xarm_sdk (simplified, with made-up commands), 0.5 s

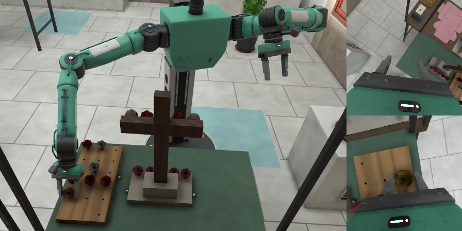R 616 -727 864, 40 -15 -91, -35 -94 0, 54. L 633 98 1303, 50 5 -87, 9 -100 0, 72. Base. Camera 1352 -564 1845, -72 26 -65, 31 95 4
right.set_servo_cartesian([615.6, -726.8, 864.0, 179.8, -25.1, -20.4])
right.set_gripper_position(418)
left.set_servo_cartesian([632.5, 98.5, 1302.8, -179.9, -30.0, 5.0])
left.set_gripper_position(554)
base.move(0.0, 0.0, 0.0)

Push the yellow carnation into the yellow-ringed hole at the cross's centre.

right.set_servo_cartesian([615.7, -727.1, 866.4, 179.8, -25.1, -20.4])
right.set_gripper_position(202)
left.set_servo_cartesian([632.7, 98.5, 1302.8, -179.9, -30.0, 5.0])
base.move(0.1, 0.0, 0.0)
